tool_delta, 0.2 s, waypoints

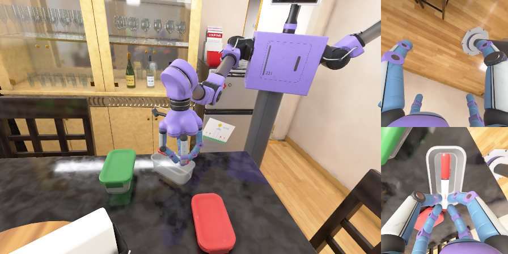R -1 399 512, 8 99 -6, 98 -7 18, 21, tips 0 -20 178, 21 1 177, 2 21 178, -20 -1 178. L 836 202 625, 0 100 0, -98 0 21, 195, tips 0 110 179, 110 0 179, 0 -110 179, -110 0 179. Camera 494, 3 48 88, 100 -7 0

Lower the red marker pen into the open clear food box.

R500500500500500500485t500507497i492492496m494492496r507506496
